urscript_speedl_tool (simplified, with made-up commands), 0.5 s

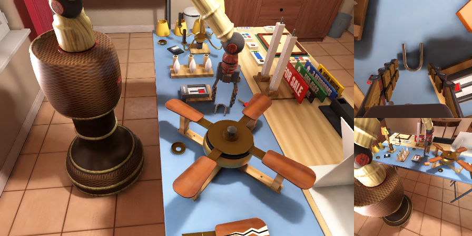R 223 718 850, 1 100 0, -96 1 26, 68. Base. Camera 1530, 1 70 71, 100 -2 0

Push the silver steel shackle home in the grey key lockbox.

speedl(in_tool([0.001, 0.001, 0.059, 0.01, 0.00, 0.00]), a=5)
rq_move(171)
set_base([0.000, 0.000, 0.000])
